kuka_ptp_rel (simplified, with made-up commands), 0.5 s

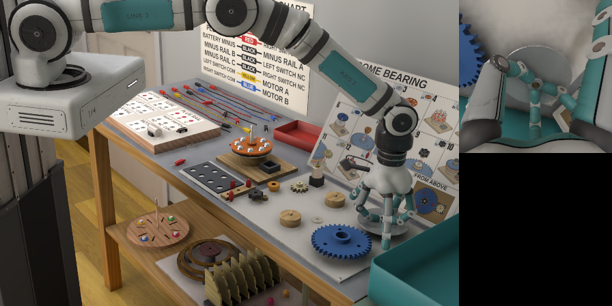R joints -15 77 51 0 52 -6, 731 184 17, 0 -1 -100, 93 37 0, 19, tips 0 -16 132, 105 -34 135, 11 15 132, -11 14 132, -107 -34 134. Torso joints 815. Base. Camera 686 -938 682, -24 87 -42, 96 27 0

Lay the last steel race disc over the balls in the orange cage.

PTP_REL {A1 0.00, A2 -3.44, A3 2.87, A4 0.00, A5 0.55, A6 0.00}
GRIP(3.8)
SET_index({index_x -9.1, index_y 3.3, index_z 6.6})
SET_ring({ring_x 1.1, ring_y -0.1, ring_z 0.0})
SET_little({little_x 8.5, little_y 2.2, little_z 5.7})
